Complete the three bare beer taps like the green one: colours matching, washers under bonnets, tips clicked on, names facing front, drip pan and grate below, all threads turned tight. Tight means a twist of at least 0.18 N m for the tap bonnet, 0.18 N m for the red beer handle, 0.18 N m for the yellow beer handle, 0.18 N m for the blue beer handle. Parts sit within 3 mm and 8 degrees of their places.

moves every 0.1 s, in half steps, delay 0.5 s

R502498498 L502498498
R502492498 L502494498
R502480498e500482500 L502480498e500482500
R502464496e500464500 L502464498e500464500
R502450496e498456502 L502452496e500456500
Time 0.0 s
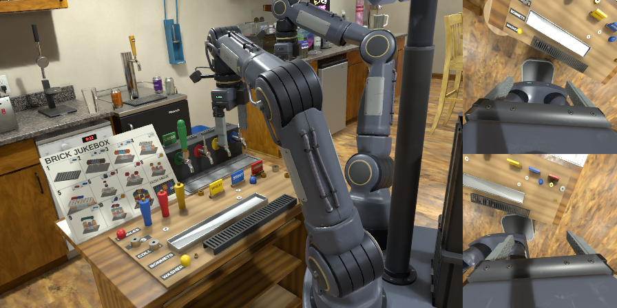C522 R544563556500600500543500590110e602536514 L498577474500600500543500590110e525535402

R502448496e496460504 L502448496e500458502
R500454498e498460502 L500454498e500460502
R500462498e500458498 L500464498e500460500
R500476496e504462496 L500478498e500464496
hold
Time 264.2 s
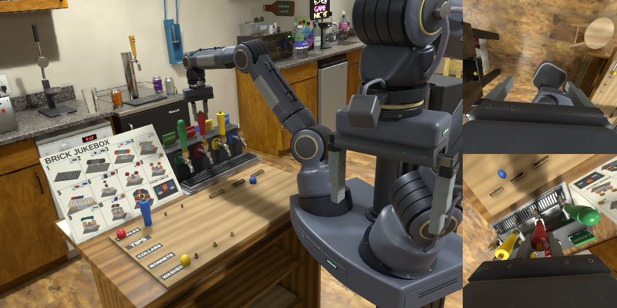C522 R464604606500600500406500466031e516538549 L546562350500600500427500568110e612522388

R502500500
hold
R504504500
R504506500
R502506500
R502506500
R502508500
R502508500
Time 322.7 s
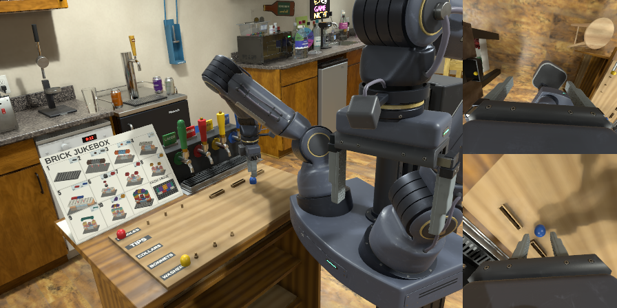C522 R510654577500600500523500403042e493546520 L546562350500600500427500568110e612522388

hold
hold
R500498500500500500468
hold
hold
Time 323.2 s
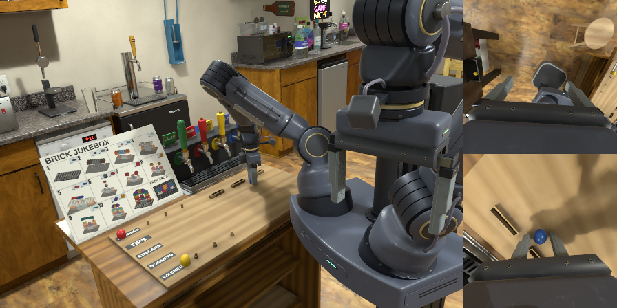C522 R510662577500600500523500403042e490549524 L546562350500600500427500568110e612522388

hold
hold
hold
hold
hold
R504472506
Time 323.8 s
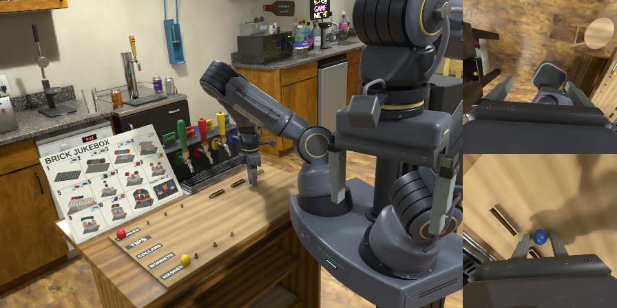C522 R510662577500600500523500403042e490550524 L546562350500600500427500568110e612522388

R505440514500498500500
R506414534500494500500e523468485
R509400558500492500500e522472499
R512396571498492500500e525476515
R514396577500492500500e528480526
R515398581500492500500e526484535
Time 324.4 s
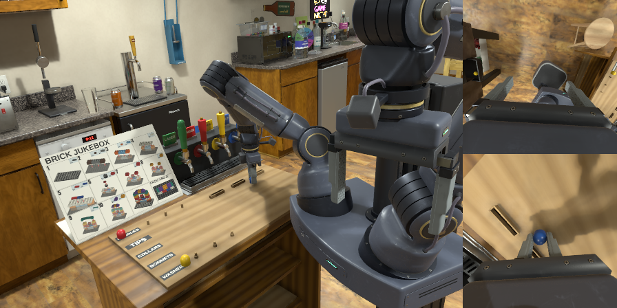C522 R510660578500600500523500403027e491549523 L546562350500600500427500568110e612522388

R513398583500490500500e527488545
R513402583500490500500e529494550
R513398585500490500500e529498556
R507404586500492502500e526508565
R495410590500492502500
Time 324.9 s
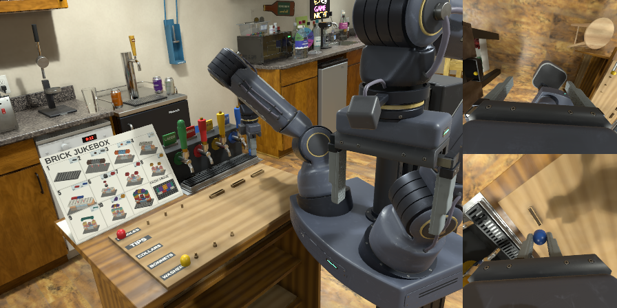C522 R513632595500600500530500405027e499540526 L546562350500600500427500568110e612522388

R475430596502492500500
R455452597502492500500
R445478585500490502500
R446500567500490502500
R460512544500492502500
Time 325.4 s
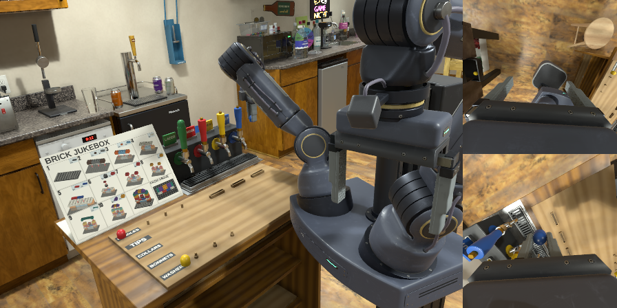C522 R515605617500600500538500408027e506541543 L546562350500600500427500568110e612522388

R477516523500494502500
R490510509
hold
hold
hold
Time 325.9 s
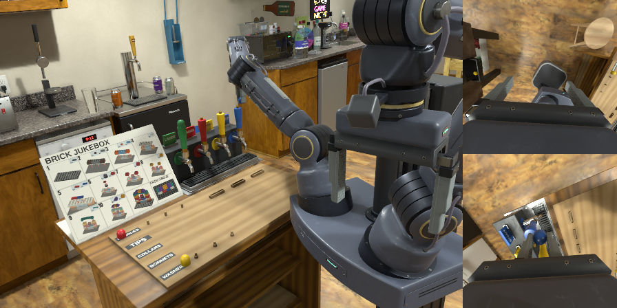C522 R503597639501600500546499411027e511556564 L546562350500600500427500568110e612522388

hold
hold
R502498498
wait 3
R500500498
R500502496
R500504496
R502506498
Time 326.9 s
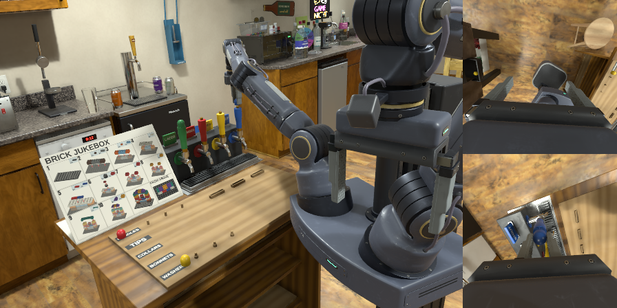C522 R501599641500600500548500412027e512557566 L546562350500600500427500568110e612522388

R502510500
R502510500
R502510498
R502514498
R502516500
R502522500
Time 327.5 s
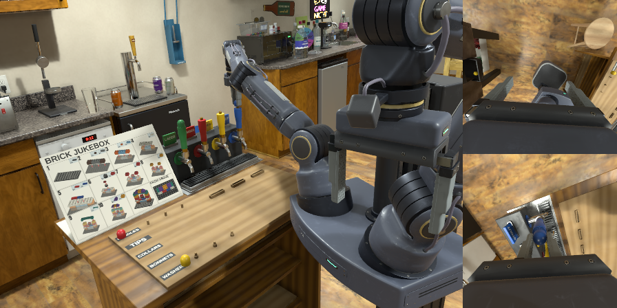C522 R500601641500600500547500412027e511557565 L546562350500600500427500568110e612522388

R502526500
R502528498
R502532498
R502536498
R502536498
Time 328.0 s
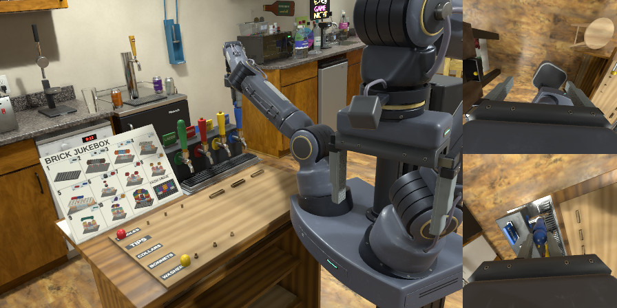C522 R500602641500600501548501412027e510557564 L546562350500600500427500568110e612522388

hold
R502528498
hold
hold
R502520498
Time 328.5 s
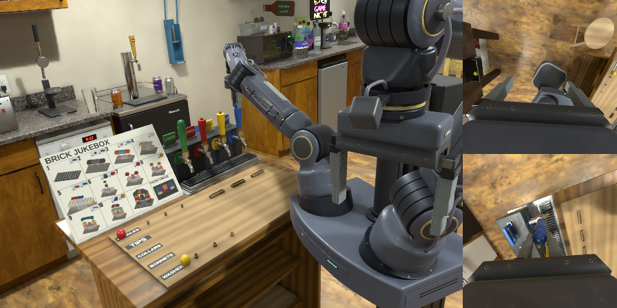C522 R500603641499600502548502412027e509557564 L546563350500600500427500568110e612522388

R502510498
R502502498e496508502
R502494498
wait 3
R502498498500500500500
hold
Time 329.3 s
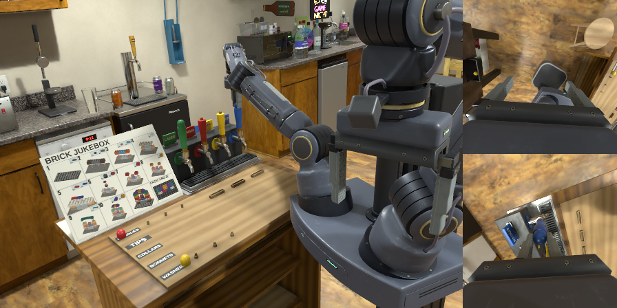C522 R500603641500600501548501412027e509558564 L546562350500600500427500568110e612522388

hold
hold
R502498498500500500515
hold
hold
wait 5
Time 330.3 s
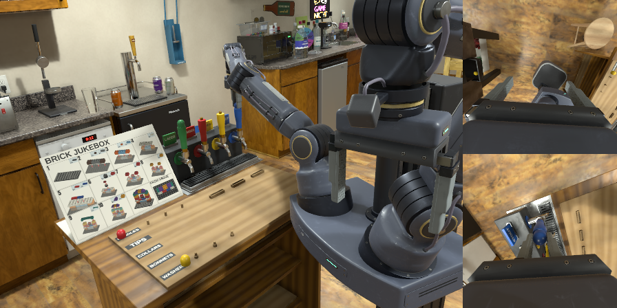C522 R500603641500600500548500412027e509558564 L546562350500600500427500568110e612522388

R502468496500498500500
R497436490500494500500
R482414471500490502500
R465410446500486502500
R445436417500484500500
R432474400500482500500
R428506394500482500500
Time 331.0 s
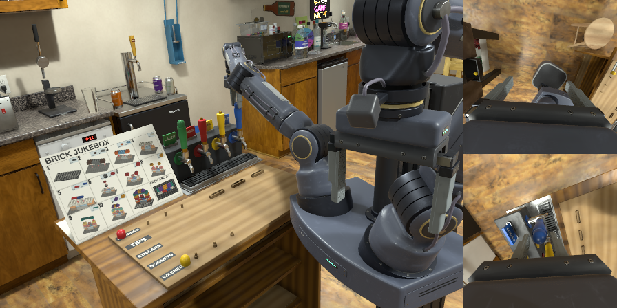C522 R500601641500600500548500412042e510557565 L546562350500600500427500568110e612522388

R430524392500482500500
R430534394500482500500
R430534398500482500500
R428534398498482500500
R430536398498482500500
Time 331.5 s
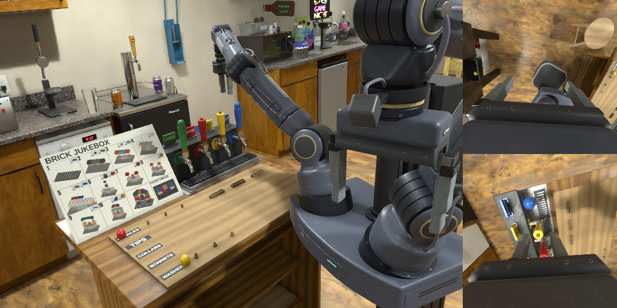C522 R489584625499600500559501419042e507546551 L546562350500600500427500568110e612522388

R430538396500482500500
R430536398500482500500
R430534400500484500500
R430536398500482500500
R430536396500482500500
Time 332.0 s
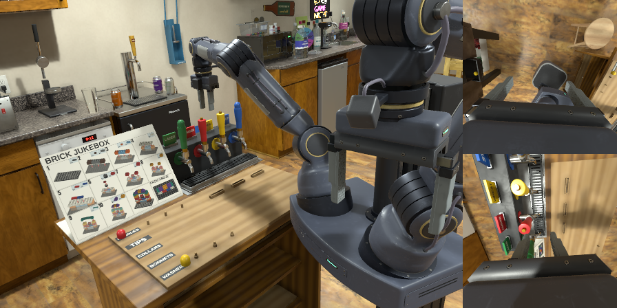C522 R468593594500600500573500431042e503535522 L546562350500600500427500568110e612522388

R430536396498482500500
R430536398498482500500
R430536400500482500500e473532453
R430536398500484502500e471536454
R430536398500484502500e472540460
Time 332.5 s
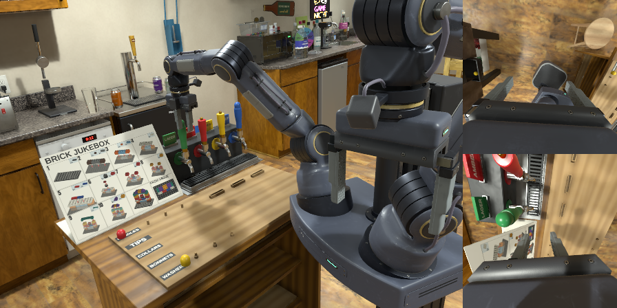C522 R448604566500600501583500444042e500536507 L546562350500600500427500568110e612522388

R430536398498482502500e470544466
R432538400498482500500
R434544404500486500500
R435552406500490502500
R437568411500492502500
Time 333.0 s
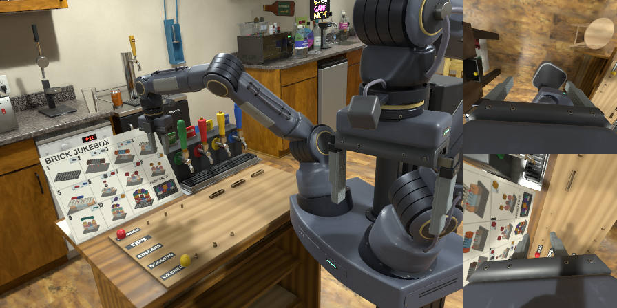C522 R429614538500600500591500458042e493545495 L546562350500600500427500568110e612522388

R448580425
R459596442
R470604460
R485588479
R496560492
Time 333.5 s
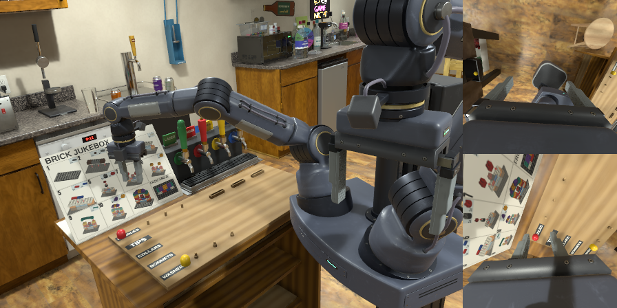C522 R412625513500600501595500470042e486557489 L546562350500600500427500568110e612522388

R500530500
R502508502
hold
hold
hold
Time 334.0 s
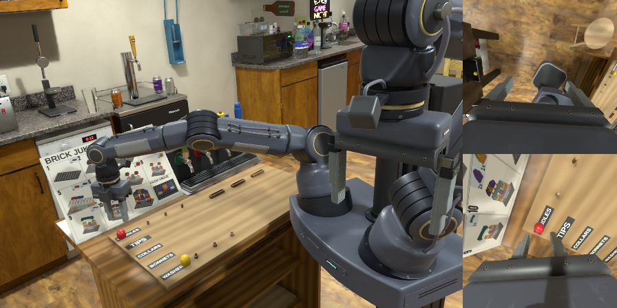C522 R402649499500600501596500472042e478576486 L546562350500600500427500568110e612522388

hold
R502498502
R502498504
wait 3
R500520500
R500538500498500500500e492530498
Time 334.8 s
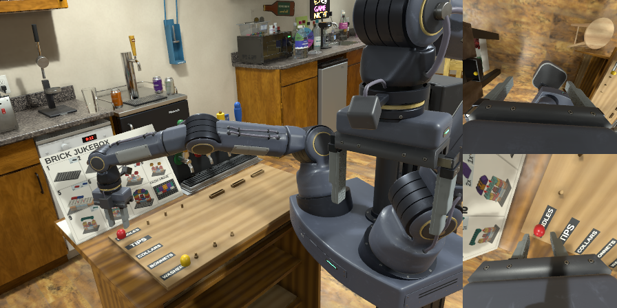C522 R402653499500600501596501471042e478578486 L546562350500600500427500568110e612522388

R500542502
R502530502
R502516502
hold
hold
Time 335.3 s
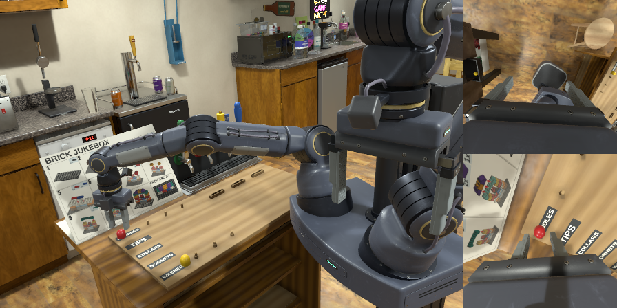C522 R402656499500600500596500471042e477578486 L546562350500600500427500568110e612522388

R502498500500500500468
hold
hold
hold
hold
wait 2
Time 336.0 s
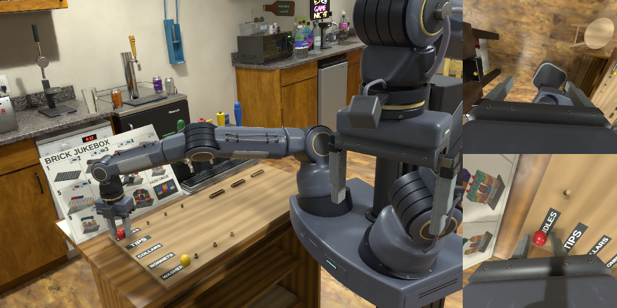C522 R402662499500600500596500471042e476583486 L546562350500600500427500568110e612522388

hold
R504470504
R511440511
R532420534
R554416561
R569418578
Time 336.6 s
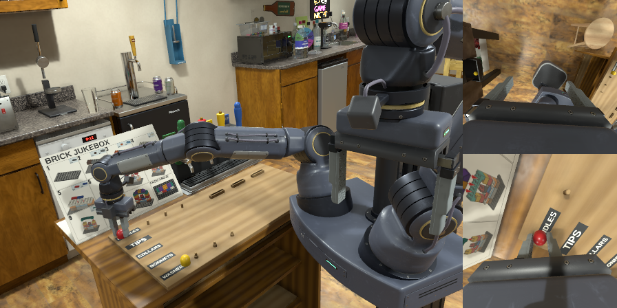C522 R402662499500600500596500471027e476583486 L546562350500600500427500568110e612522388

R577430586e538420506
R579440590
R581444590
R581446592
R579446592
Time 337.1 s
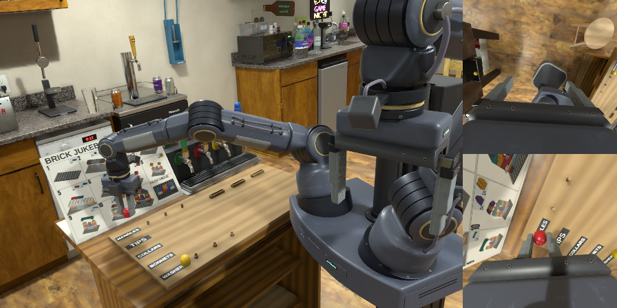C522 R411643511499600499596501471027e483563486 L546562350500600500427500568110e612522388

R581446592
R581446592e536454536
R581446592
R581446592
R581446594
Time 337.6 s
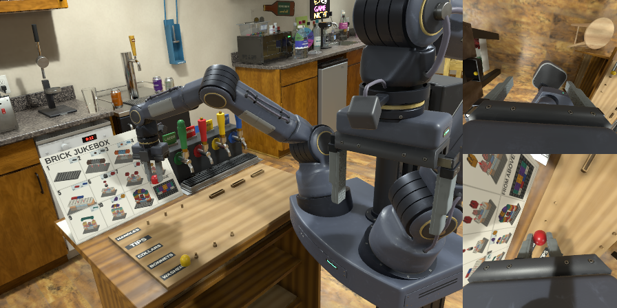C522 R432628535499600499596501471027e494544493 L546562350500600500427500568110e612522388

R581446592
R579448590
R577448590e531482544
R574446596
R560450599
